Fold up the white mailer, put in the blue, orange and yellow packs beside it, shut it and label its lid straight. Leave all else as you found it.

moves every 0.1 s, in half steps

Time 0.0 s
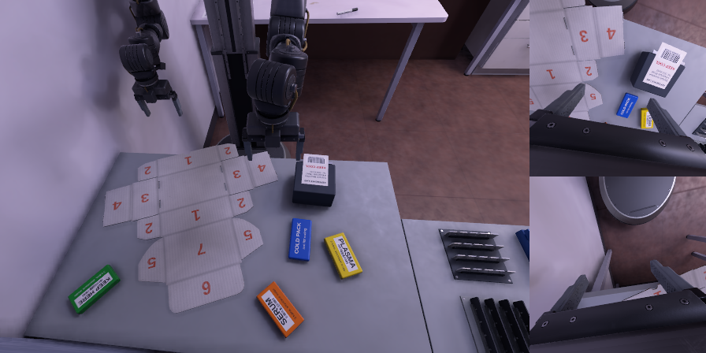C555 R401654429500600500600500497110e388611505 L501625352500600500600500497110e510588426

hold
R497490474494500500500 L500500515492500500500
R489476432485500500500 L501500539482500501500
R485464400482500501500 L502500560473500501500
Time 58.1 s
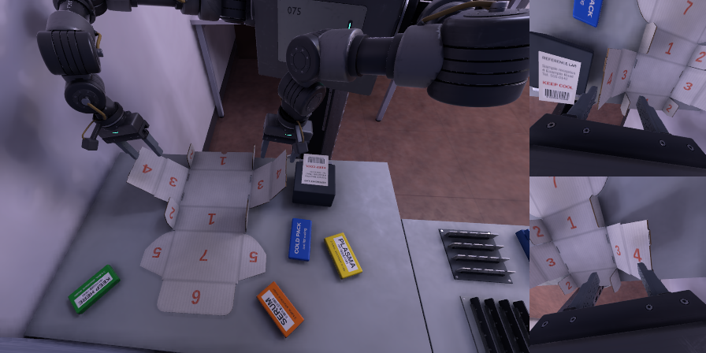C555 R414634365518598499402518509068e390551425 L501634359480598501402479504070e563545327

R570504536502560528500e507482493 L428500488499500478500
R567506543502566523500e518472480 L424504485499500481500
R544506530502546516500e518470480 L446506489499500488500
R520504515502522506500
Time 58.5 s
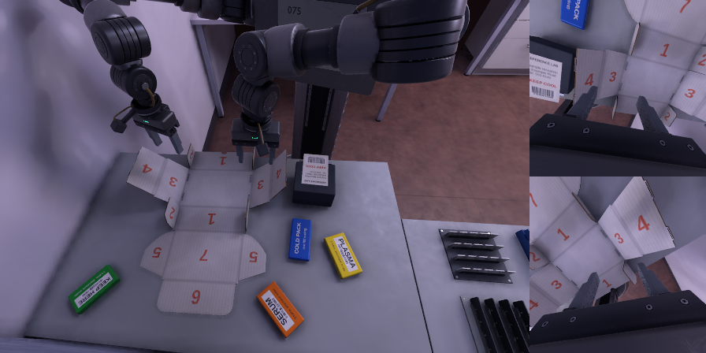C555 R426635372500600496411502546068e393546422 L488635357493600501400493504070e546544336

hold
R502498499 L502500499
hold
R500500497 L499500498
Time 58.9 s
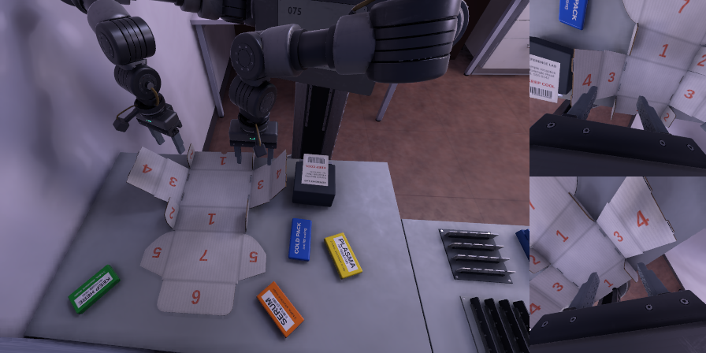C555 R426635372500600497412501548068e393546421 L487635357493600500400493504070e546545336

R500500493 L501500494 B498500497
R501500487500498500500 L502500489500498500500 B496500494
R502498482 L502500486 B494500490
R502498476500498500500 L503498483500498500500 B492500487
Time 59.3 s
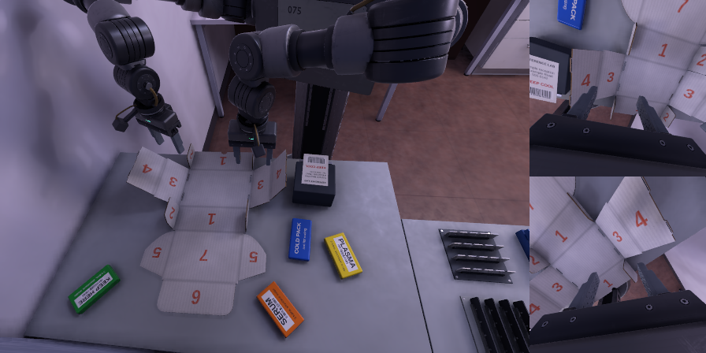C555 R426635373500600497413501548068e394546423 L486635357493600501400493505070e546545337

R502500469500496500500 L505500476500496500500 B490500484
R504500462500494500500 L507500470 B489500481
R506500455500494500500 L510500464500494500500 B488500480
R509500447500494500500 L512500460500492500500 B487500478
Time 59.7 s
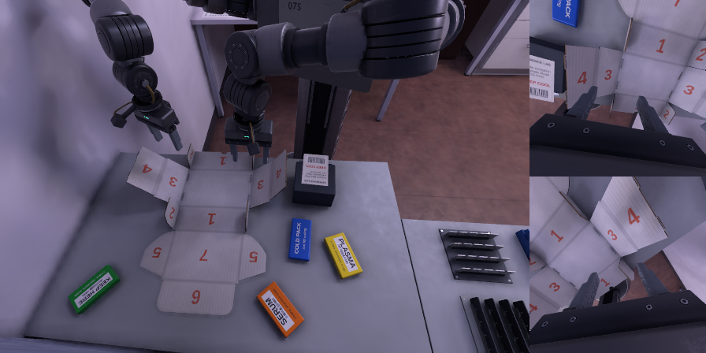C555 R424635376500600497413501550068e397546429 L484635358493600501401493508070e544545339

R510500443498492501500 L514500460500492500500 B486500477
R512498440498492501500 L516498457500492500500 B486500477
R511500437500492500500 L519500457500492500500 B486500477
R513500437500492500500 L519500456500490500500 B486500478
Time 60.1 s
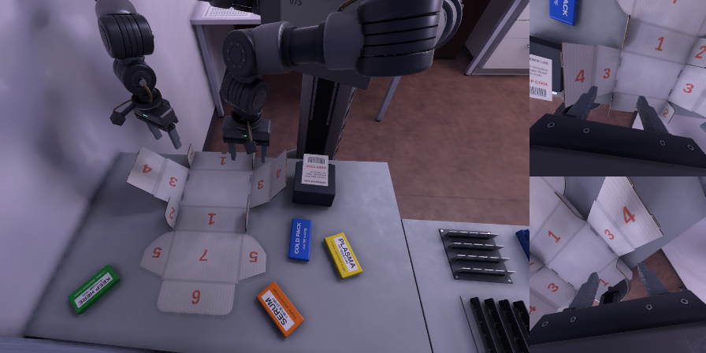C555 R423635377500600497414501551068e403546434 L483635359493600501401493508070e544545341

R515500440500490500500e533494450 L518500458500490500500 B487500480
R517500442499490501500 L521498461500492500500 B489500482
R514498446499492501500 L521500465500492500500 B490500484
R514500452500494500500 L520500469500492500500e521494487 B492500486
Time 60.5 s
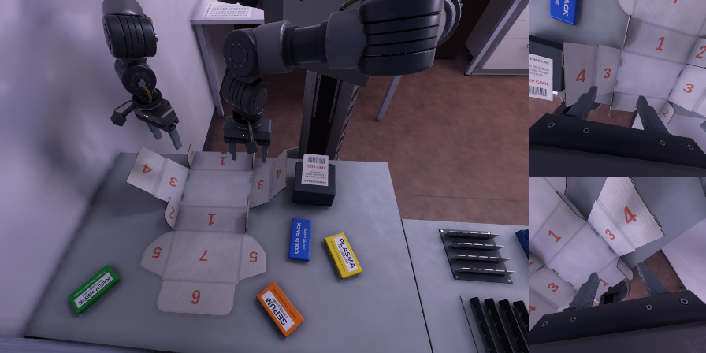C555 R424635377499600497414501550068e411545435 L484635359493600501401493508070e545546342

R513500460499494499500 L516502474499494499500 B494500489
R513500468499494499500 L516500480499496499500 B496500493
R512502476500494500500 L516500485500496500500
R512500481 L515500489500496500500
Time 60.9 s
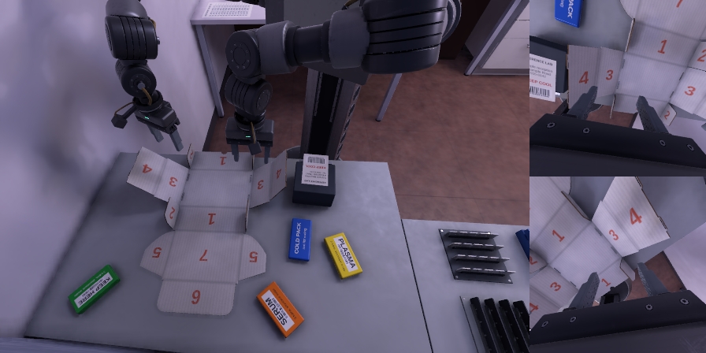C555 R425635375500600497413502549068e415546434 L486635358494600500400493506070e546545341

R511500485500498500500 L511500491500496500500
R508500491500498500500 L507500495
R503500497
hold
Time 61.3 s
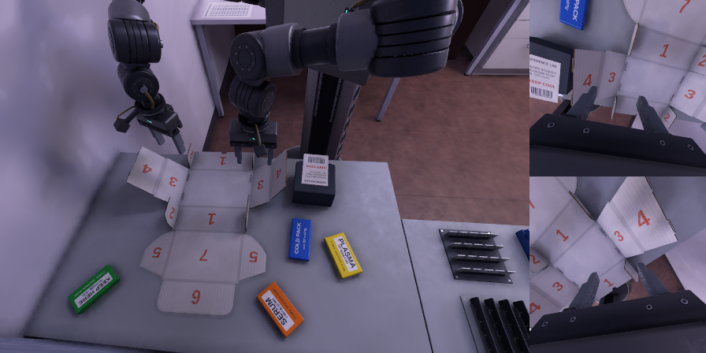C555 R427635372500600497412501547068e417546432 L487635357493600500400493504070e548545340

hold
hold
R524508522496530499500 L463502493500500497500
R546516545493558496500 L426506486500500492500
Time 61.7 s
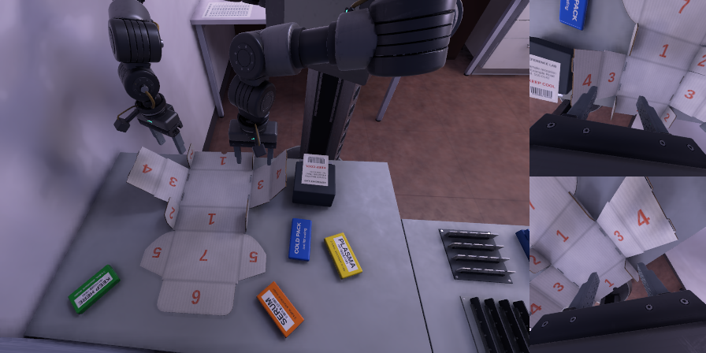C555 R428636373500600496415502553068e415546433 L486635356494600500400494504070e546545342

R555522559491574495500 L407520485498500490500
R549528556491574495500 L415536487500502492500
R552544550491572495500 L437562486
R551558542490568493500e479544514 L463582485499500499500
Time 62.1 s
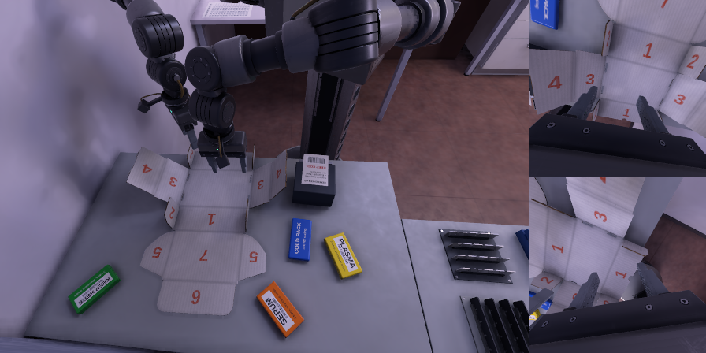C555 R438642385499599490451509587068e409553440 L469642354500600501400500505070e528553353

R544576535490562491500e481558509 L481596485
R534590531490556491500e483570504 L485598489
R525598532488554492500e487578502 L486600492
R522594529488550492500 L487594493
